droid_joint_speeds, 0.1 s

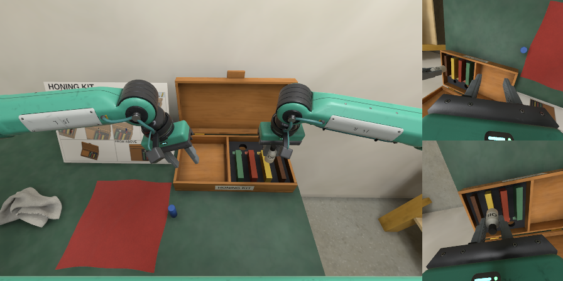R joints 80 48 -86 120 -105 89 -107, 515 -189 949, 12 -1 -99, 2 100 -1, 28. L joints 86 43 -88 125 -90 71 -99, 448 70 995, -1 -35 -94, 1 94 -35, 50. Torso joints 647. Base. Head 0 48. Camera 134 0 1436, 66 0 -75, 0 -100 0

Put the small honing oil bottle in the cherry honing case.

[0.05, -0.51, 0.03, -0.76, 0.03, -0.01, -0.26, 0.78, -0.01, 0.00, -0.01, 0.01, -0.02, -0.01, 0.02, 0.55, 0.001, 0.000, 0.000, 0.00, 0.00, 0.00]
